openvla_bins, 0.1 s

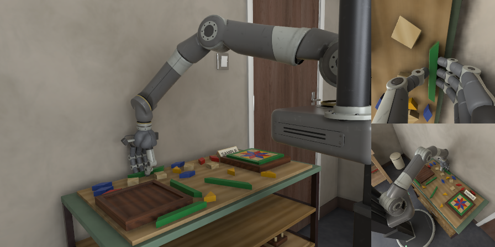R -171 192 1140, -2 98 22, -64 -18 75, 16, tips 0 -21 176, 30 18 178, 0 19 178, -30 19 178. Base. Camera 1182, -5 -99 -14

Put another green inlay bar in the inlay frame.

128 123 127 128 128 128 2 128 128 128 128 128 128 128 128 128 128 128 128 128 128 128
